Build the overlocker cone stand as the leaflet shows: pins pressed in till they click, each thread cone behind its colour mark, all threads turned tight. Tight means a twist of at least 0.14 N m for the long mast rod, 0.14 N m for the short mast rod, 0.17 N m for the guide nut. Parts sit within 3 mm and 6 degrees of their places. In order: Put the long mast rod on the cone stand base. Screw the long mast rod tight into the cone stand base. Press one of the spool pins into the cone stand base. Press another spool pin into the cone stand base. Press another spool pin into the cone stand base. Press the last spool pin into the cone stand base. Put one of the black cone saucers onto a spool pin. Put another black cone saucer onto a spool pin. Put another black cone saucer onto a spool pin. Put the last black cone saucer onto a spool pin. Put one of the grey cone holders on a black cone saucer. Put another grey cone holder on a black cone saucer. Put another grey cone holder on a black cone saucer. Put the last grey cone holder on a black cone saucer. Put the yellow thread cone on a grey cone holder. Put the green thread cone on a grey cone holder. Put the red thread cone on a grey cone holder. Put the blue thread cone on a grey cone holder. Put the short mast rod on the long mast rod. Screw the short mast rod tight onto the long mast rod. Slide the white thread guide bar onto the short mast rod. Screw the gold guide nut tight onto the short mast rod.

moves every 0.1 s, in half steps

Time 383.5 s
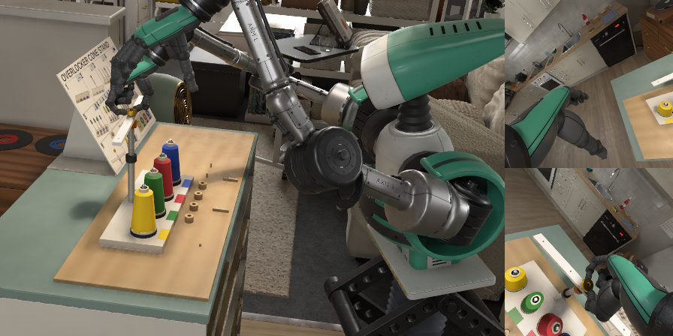C525 R442629585499600500403499476004t510533607i525560607m507544571r490542564l478540558e523619641 L467583499499600501599501515096t515512623i521394624m504394625r487393622l472396602e536601474

Rt508506497i495493496
Rt508506496i496493496
Rt508507496i497493496
hold
Rt505507496
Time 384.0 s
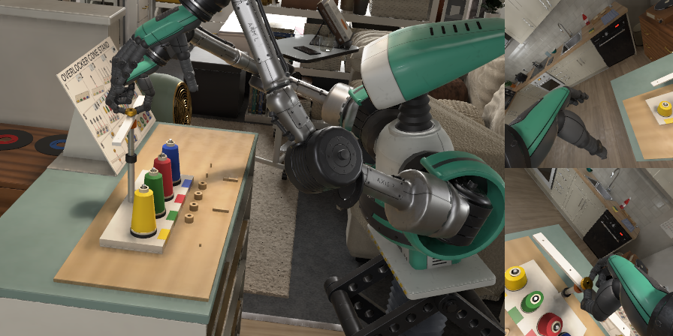C525 R442629585499600500403499476006t517531607i519561607m507544571r490542564l478540558e523619642 L468583499499600500599501515096t515512623i521394624m504394625r487393622l472396602e536601474

R501500496t502497499i499502499
Rt502496499i499505500
Rt500496500
Rt496499500i504503500
Rt491501500i509499500
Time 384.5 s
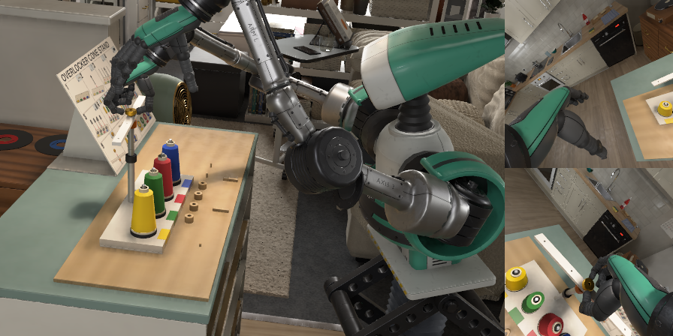C525 R442629585499600500403499476013t515527607i520566607m507544571r490542564l478540558e523619642 L468583499499600501599501515096t515512623i521394624m504394625r487393622l472396602e536601474

Rt488503500i511496500
Rt491503500i507495500
Rt498505499i502494499
Rt504509498i497492497
Rt507510497i495490496
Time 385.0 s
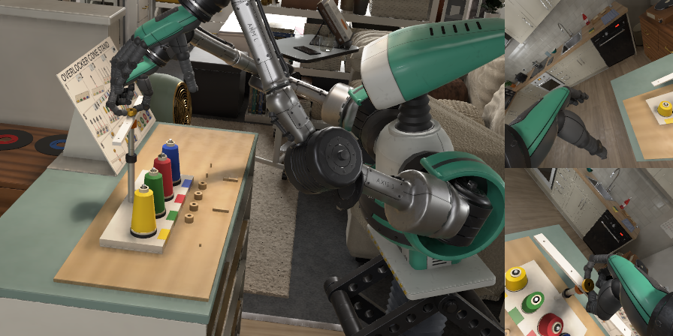C525 R442629585499600500403499476004t507533606i528559606m507544571r490542564l478540558e523619641 L467583499499600501599501515096t515512623i521394624m504394625r487393622l472396602e536601474

Rt507507499i495492497
Rt507506498
Ri494493496
Rt507506497
Rt508506496i495493495
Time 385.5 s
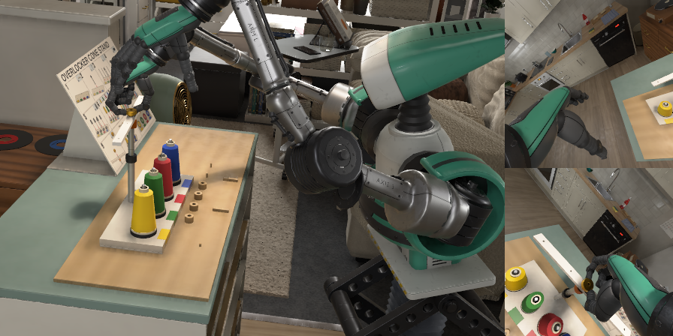C525 R442629585499600500403499476005t510532608i524561608m507544571r490542564l478540558e523619641 L467583499499600501599501515096t515512623i521394624m504394625r487393622l472396602e536601474

Rt509506496i496493496
Ri496493496
Rt507507496
hold
Rt503498500i499501500
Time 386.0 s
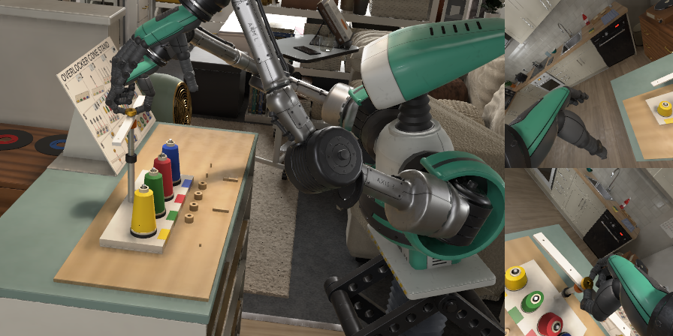C525 R442629585499600500403499476007t517531607i519562607m507544571r490542564l478540558e523619642 L468583499499600500599501515096t515512623i521394624m504394625r487393622l472396602e536601474

Rt502496500i499504500
Rt501496499i499505499
Rt498498499i502503499
Rt493500500i507500500
Rt489502500i510497500
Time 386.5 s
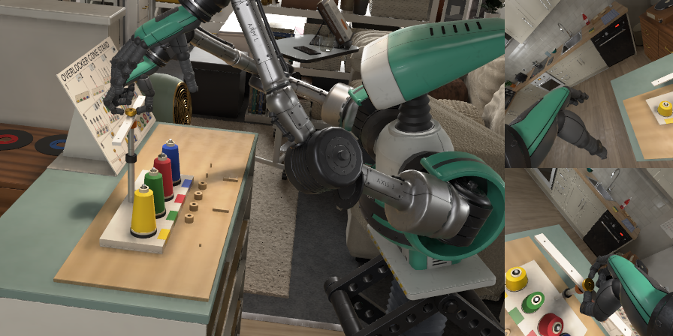C525 R442629585499600500403499476013t513527607i523566607m507544571r490542564l478540558e523619641 L468583499499600501599501515096t515512623i521394624m504394625r487393622l472396602e536601474

Rt489503500i510496500
Rt494504499i504495499
Rt501507499i498492499
Rt506510498i495490497
Rt508508498i495492497
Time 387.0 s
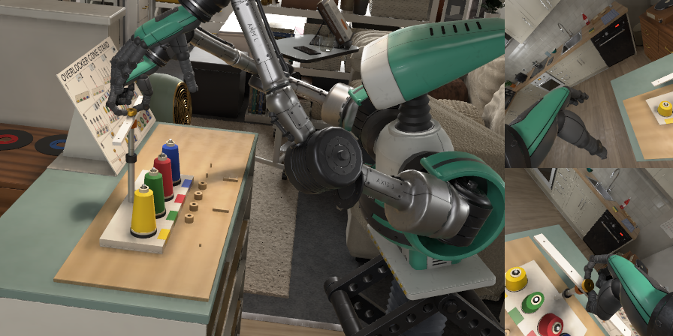C525 R442629585499600500403499476003t507533607i528559607m507544571r490542564l478540558e523619641 L467583499499600501599501515096t515512623i521394624m504394625r487393622l472396602e536601474

hold
Ri495493496
Rt507506497i495493496
Rt508506497i495493496
Rt508506497i495493496
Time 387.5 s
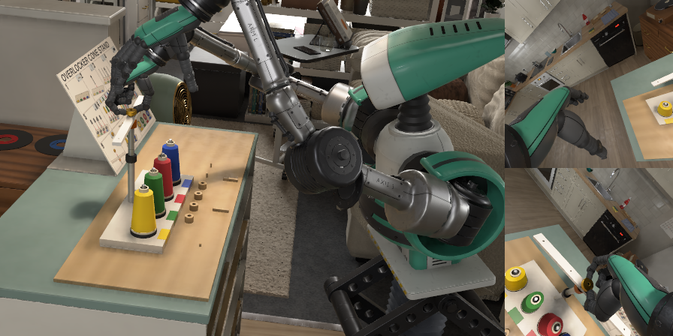C525 R442629585499600500403499476005t511532607i523561607m507544571r490542564l478540558e523619642 L467583499499600501599501515096t515512623i521394624m504394625r487393622l472396602e536601474

Rt508506496i496493496
Rt507507496i497492496
Rt507507496
Rt503498500i499500500
Rt502497499i500503500
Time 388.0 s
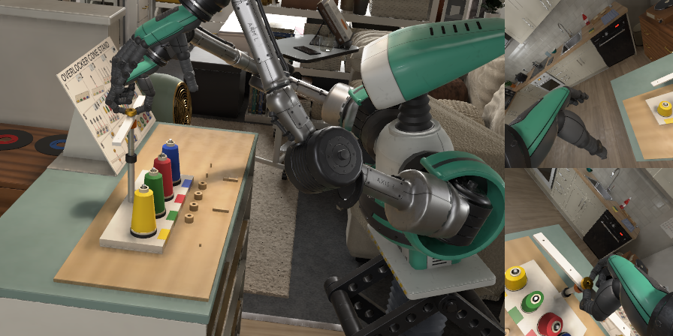C525 R442629585499600500403499476008t518530608i518562607m507544571r490542564l478540558e523619642 L468583499499600500599501515096t515512623i521394624m504394625r487393622l472396602e536601474

Rt501496499i499505500
Rt499498499i500504499
Rt495499500i505501500
Rt490501500i510498500
Rt488503500i511496500
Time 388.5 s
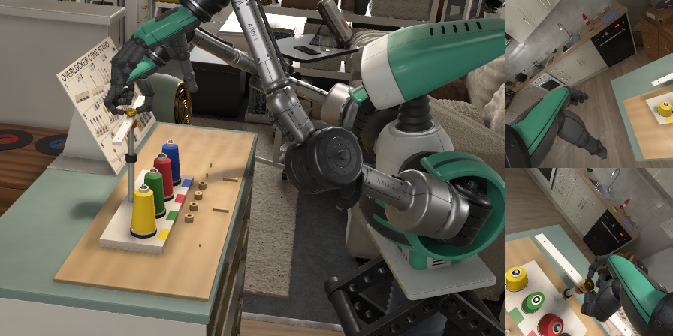C525 R442629585499600500403499476012t511527607i525565607m507544571r490542564l478540558e523619641 L468583499499600501599501515096t515512623i521394624m504394625r487393622l472396602e536601474

Rt492504500i506495499
Rt499506499i500493498
Rt505509498i496491497
Rt507510498i495491497
Rt507507498
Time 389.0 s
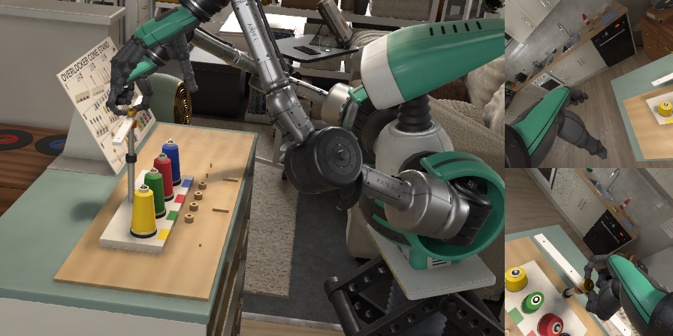C525 R442629585499600500403499476003t507533607i528560607m507544571r490542564l478540558e523619641 L467583499499600501599501515096t515512623i521394624m504394625r487393622l472396602e536601474

Rt507506498i495493497
Rt508506497
Rt508506497i495493496
Rt508506496i495492495
Rt508506496i495493496
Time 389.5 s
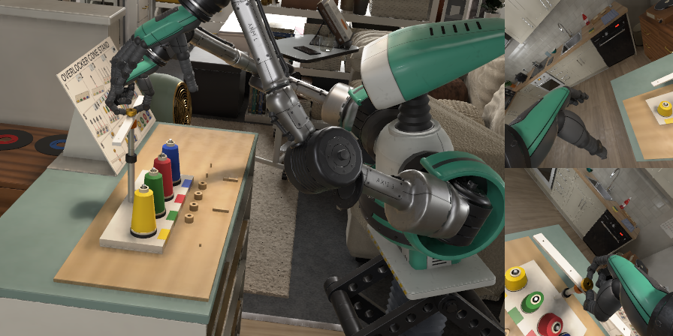C525 R442629585499600500403499476005t512532607i522561607m507544571r490542564l478540558e523619642 L467583499499600500599501515096t515512623i521394624m504394625r487393622l472396602e536601474

Rt508507496i496492496
Ri498492496
R500500497t505507496
Rt502498500i500501500
Rt501496499i499505500
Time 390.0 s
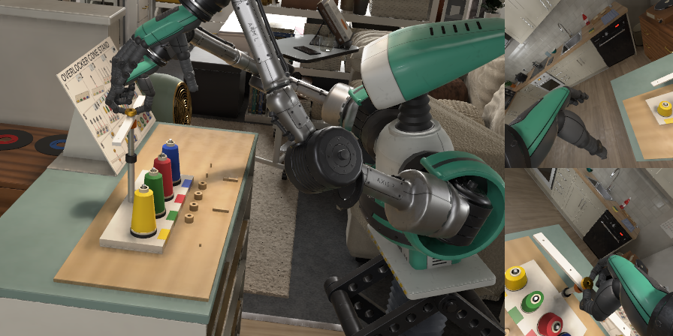C525 R442629585499600500403499476008t518530607i518563607m507544571r490542564l478540558e523619642 L468583499499600500599501515096t515512623i521394624m504394625r487393622l472396602e536601474

hold
Rt497498500i503503500
Rt492500500i508499500
Rt488502500i511497500
Rt490503500i509495500
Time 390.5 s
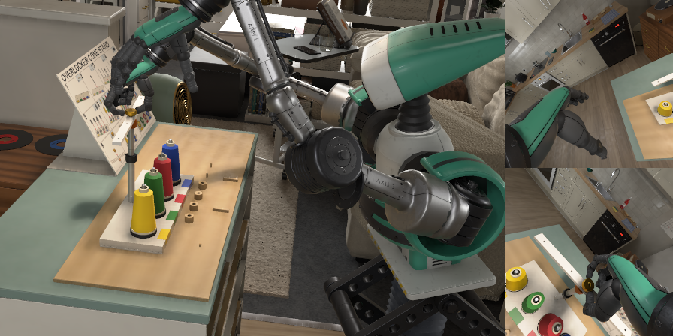C525 R442629585499600500403499476011t508528607i527564607m507544571r490542564l478540558e523619641 L468583499499600501599501515096t515512623i521394624m504394625r487393622l472396602e536601474

Rt496505500i503494499
Rt503508499i497492498
Rt506510497i494490496
Rt507508498
hold
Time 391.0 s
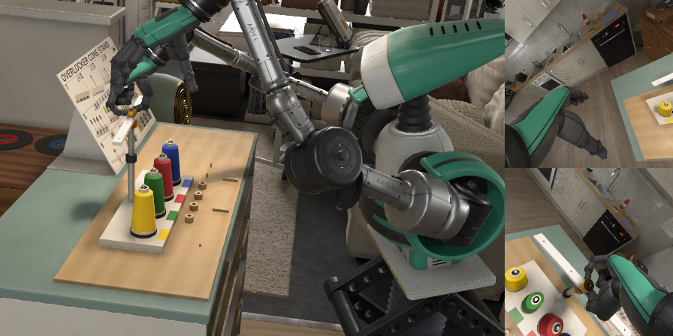C525 R442629585499600500403499476003t508533607i527559607m507544571r490542564l478540558e523619641 L467583499499600501599501515096t515512623i521394624m504394625r487393622l472396602e536601474

Rt507506497i495493496
Rt508506497
Rt508506497i495493496
Rt508506496i496493496
Rt508506496i496493496
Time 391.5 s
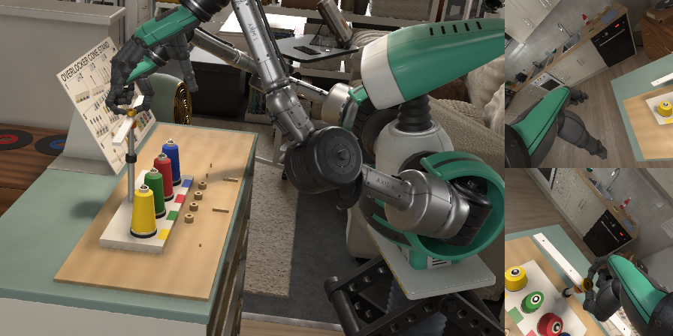C525 R442629585499600500403499476005t513532607i521561607m507544571r490542564l478540558e523619642 L467583499499600500599501515096t515512623i521394624m504394625r487393622l472396602e536601474

Rt507507496
Rt506507496
Rt502498499i499501499
Rt502497499i500504500
Rt501496499i499505500
